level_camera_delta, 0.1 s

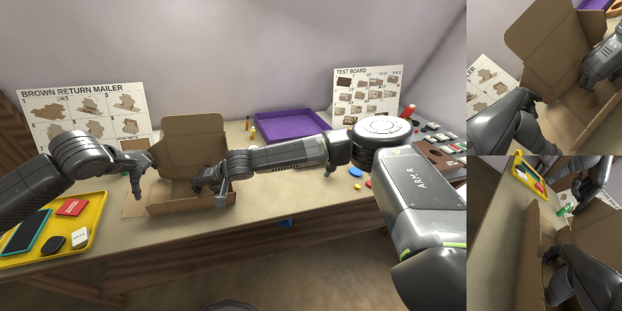R -77 523 364, 2 99 16, -95 -3 30, 49, tips 14 19 123, 23 83 125, 6 83 125, -10 40 65, -21 39 58. L -251 424 337, 0 100 -1, -9 -1 -100, 71, tips 15 12 123, 15 -104 124, 6 -44 75, -10 -40 66, -21 -39 60. Base. Camera 541, 1 69 73, 100 -2 0

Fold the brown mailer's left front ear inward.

R506515500499501497509t501491501i500500501m500499500r500500500l500500500 L495501528500500500501t500500500i500498499m500500500r500500500l500500500 B500500500
